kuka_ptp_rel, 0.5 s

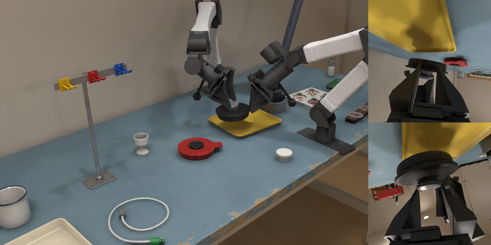R joints 42 15 98 52 35 -64, 258 36 914, -44 71 -55, -88 -46 12, 49. L joints 71 -36 148 25 115 24, 194 83 887, 60 -46 -65, 60 80 -1, 36. Camera 1161 1078 1489, -50 -75 -43, -82 58 -5

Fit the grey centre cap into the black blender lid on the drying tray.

R: PTP_REL {A1 1.06, A2 -1.15, A3 1.84, A4 -2.25, A5 1.72, A6 0.10}
R: GRIP(38.6)
L: PTP_REL {A1 0.04, A2 -0.17, A3 0.03, A4 0.50, A5 -0.32, A6 0.00}
L: GRIP(25.9)
